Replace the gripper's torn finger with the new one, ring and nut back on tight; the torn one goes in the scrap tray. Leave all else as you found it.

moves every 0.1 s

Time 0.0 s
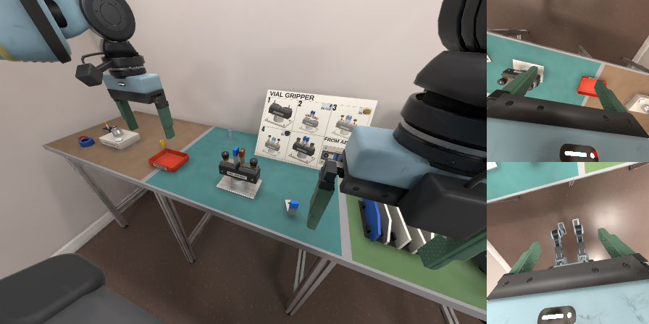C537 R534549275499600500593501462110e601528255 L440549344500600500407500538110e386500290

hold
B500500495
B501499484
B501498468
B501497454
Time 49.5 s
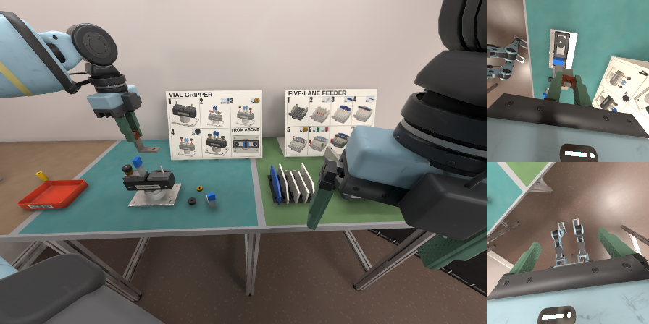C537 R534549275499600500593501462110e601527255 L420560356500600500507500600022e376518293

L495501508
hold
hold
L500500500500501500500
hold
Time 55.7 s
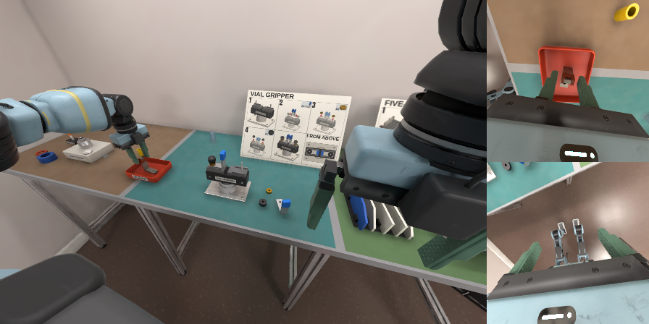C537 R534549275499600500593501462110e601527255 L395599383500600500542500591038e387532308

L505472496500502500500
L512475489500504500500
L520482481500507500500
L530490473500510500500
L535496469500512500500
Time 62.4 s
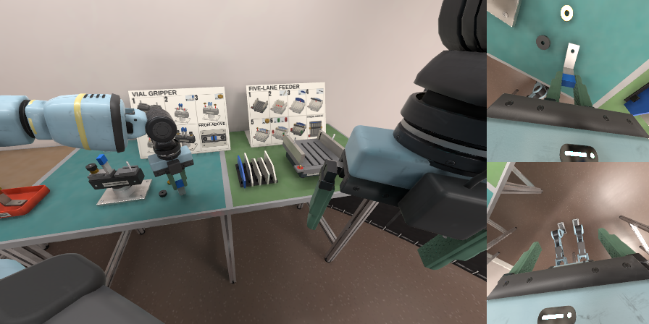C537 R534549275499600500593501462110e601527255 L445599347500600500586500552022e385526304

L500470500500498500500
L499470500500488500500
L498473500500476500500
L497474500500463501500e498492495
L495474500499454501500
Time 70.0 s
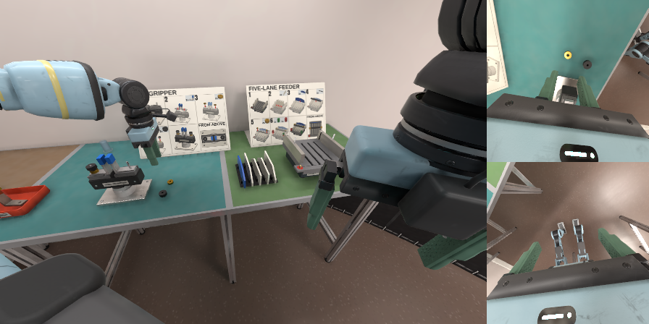C537 R534549275499600500593501462110e601527255 L425588363500600500518500402038e385515300

L508541503
L503531501
L500520500
L500511500
L500505500
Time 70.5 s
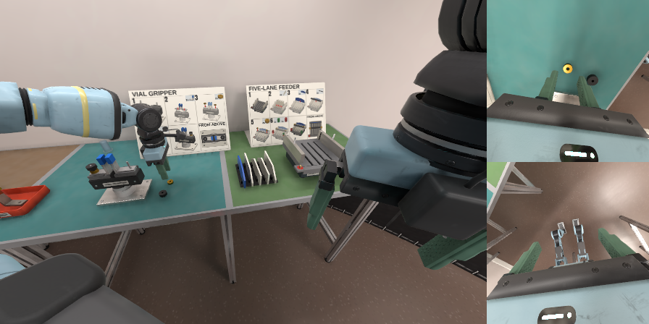C537 R534549275499600500593501462110e601527255 L427603364500600500518500402038e388520304

L500502500
hold
hold
hold
hold
L501508501
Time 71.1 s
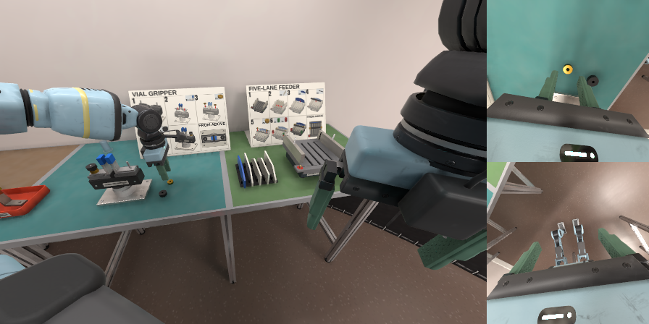C537 R534549275499600500593501462110e601528255 L427604364500600500518500402038e387520304

L502515501
L501518501
L501516501
L500513500
L500509500
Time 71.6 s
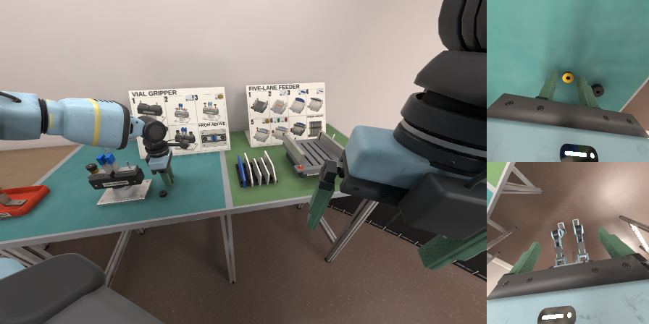C537 R534549275499600500593501462110e601527255 L427612365500600500518500402038e389523306

L500505500
L500503500
hold
hold
L500500500500499500462
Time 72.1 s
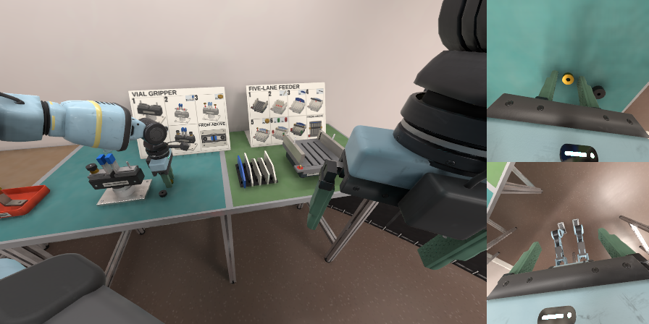C537 R534549275499600500593501462110e601528255 L427613365500600500518500402038e389524307

hold
L500500500500500500500
hold
hold
hold
L500494500
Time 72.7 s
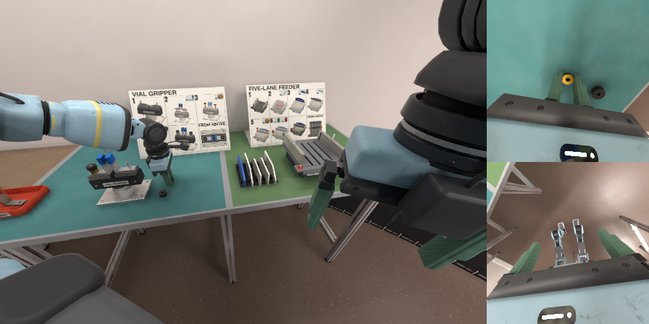C537 R534549275499600500593501462110e601527255 L427613364500600500519500402020e390524307

L500489500
L500484500
L500479500e495496495
L499471499
L497464498500499500500
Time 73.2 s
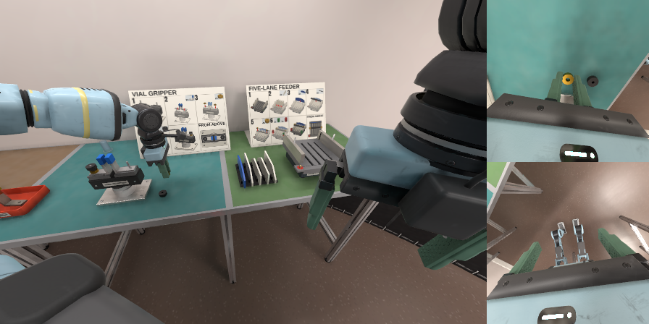C537 R534549275499600500593501462110e601527255 L427601364500600501519501402020e387521304

L493458497500498500500
L488455494499497500500
L481457491499497500500
L474462489500497501500
L467471486500497501500
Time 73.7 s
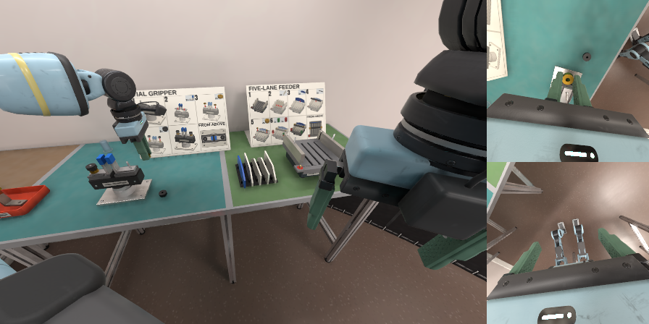C537 R534549275499600500593501462110e601527255 L417578360500600501524501403020e379515295

L464481484499497500500
L469494486499497500500
L479504491
L490507496
L497506499
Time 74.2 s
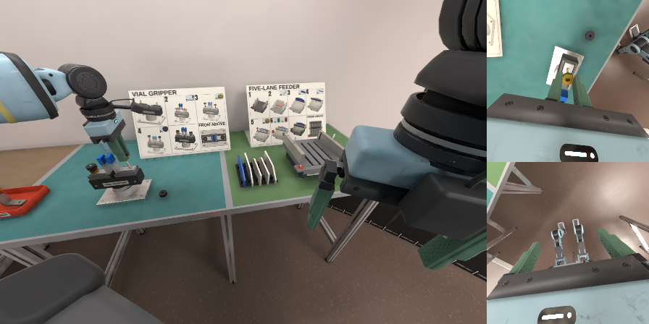C537 R534549275499600500593501462110e601527255 L405577355500600500527500404020e369521286

L500503500
hold
hold
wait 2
L500503500
L500506500500498500500
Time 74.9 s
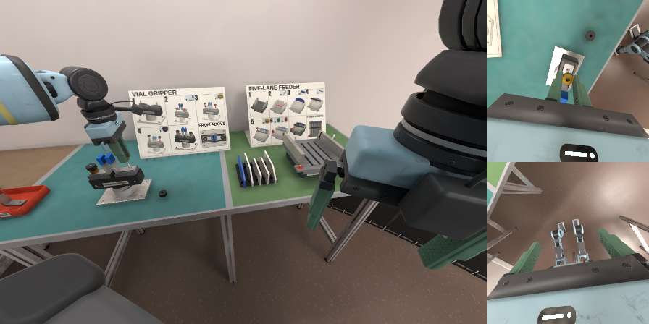C537 R534549275499600500593501462110e601527255 L405578355500600500528500404020e369521287

L500506500500492500500
L500505500500485500500
L500505500500481500500
L500504500500482500500
L500502500500490500500
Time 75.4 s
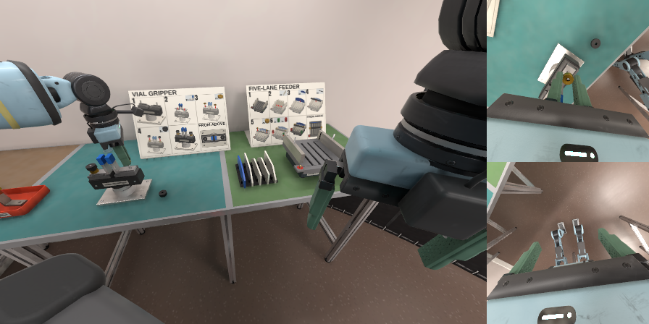C537 R534549275499600500593501462110e601527255 L405581355500600500553500415020e369522287

L500500500500497500500
hold
hold
hold
L500505500
L500510500
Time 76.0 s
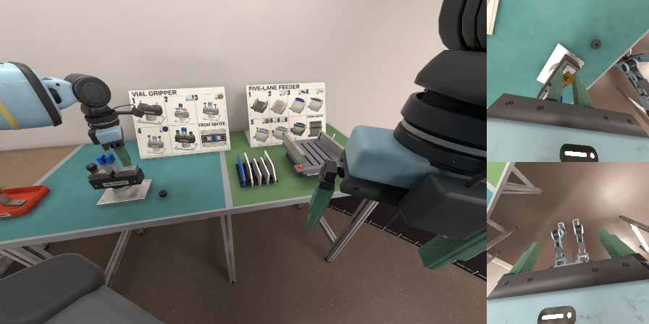C537 R534549275499600500593501462110e601527255 L405582355500600500554500416020e369522287

L500512500
L500511500
L500508500
L500505500
hold
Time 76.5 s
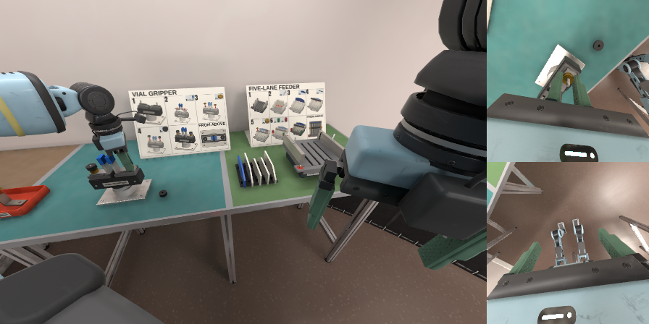C537 R534549275499600501593501462110e601527255 L405586355500600500554500416020e369523287

hold
hold
L500502500500500500514
L500502500500500500512
hold
hold
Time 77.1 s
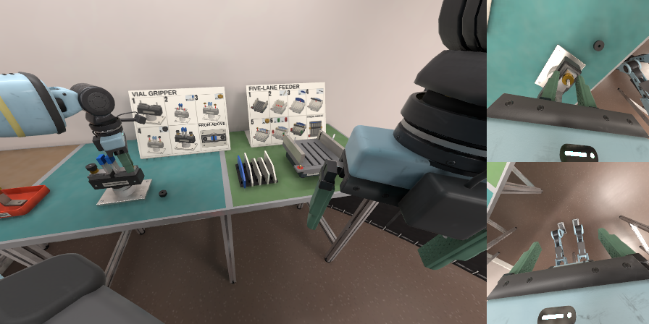C537 R534549275499600500593501462110e601527255 L405587355500600500554500416032e369523287

L500495500
L500488500
L500480500
L500473500
L507475498500502500506
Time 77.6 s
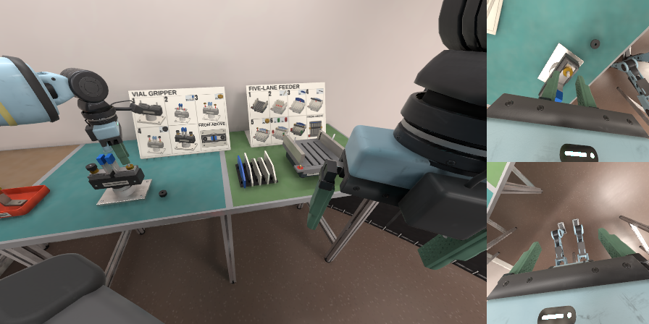C537 R534549275499600500593501462110e601527255 L405577355500600500553500416032e369521286

L518485494500506500500
L528500491500512501500e506495505
L534514490500516500500
L533525490500518500500
L528534492500519500500
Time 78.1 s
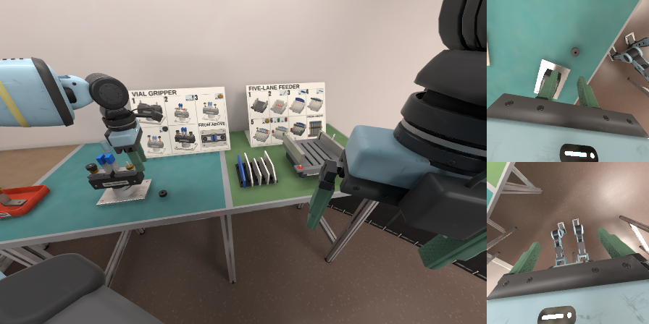C537 R533549275499600500593501462110e601527255 L421583350499600501529501404038e373518289

L520539494500519499500
L512541496500519499500
L507536498500517500500
L503527499500513500500
L501517500500508499500
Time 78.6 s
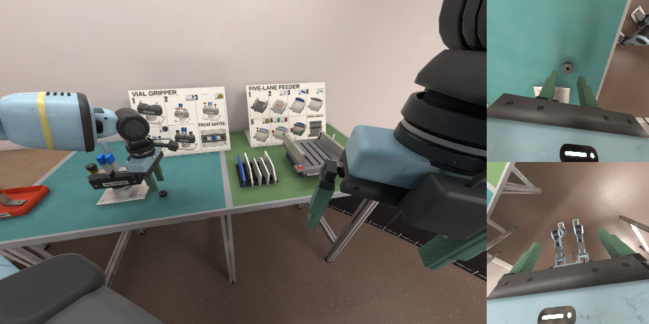C537 R533549275499600500593501462110e601527255 L426601348500600500499500400038e376521295

L500510500500504499500
L500505500500501500500
L500502500
hold
hold
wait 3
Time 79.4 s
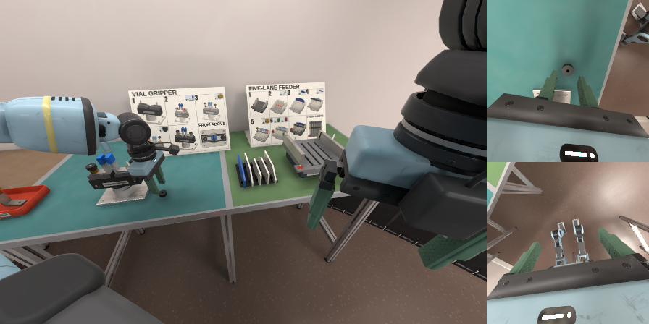C537 R534549275499600500593501462110e601527255 L426603348500600500497500400038e376522295

L502506501
L503512501
L502516500
L501516500
L500513500
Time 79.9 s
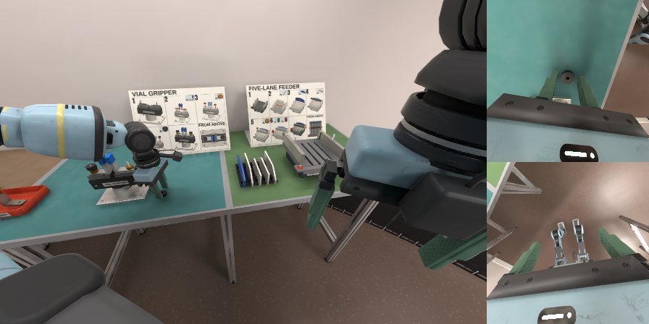C537 R534549275499600500593501462110e601527255 L427610348500600500497500400038e378523298

L500509500
L500506500
hold
L500501500
L500500500500500500462
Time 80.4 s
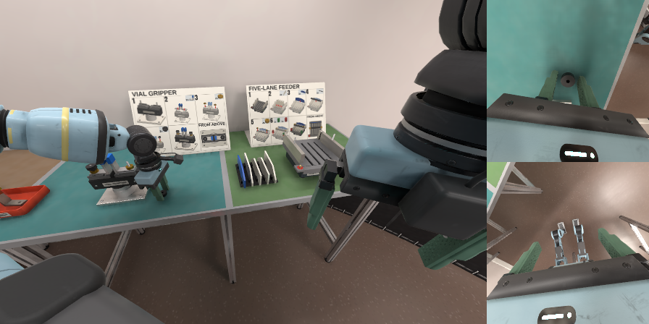C537 R534549275499600500593501462110e601527255 L427612348500600500497500400036e379524298

L500500500
hold
hold
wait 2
L500495500
L500490500
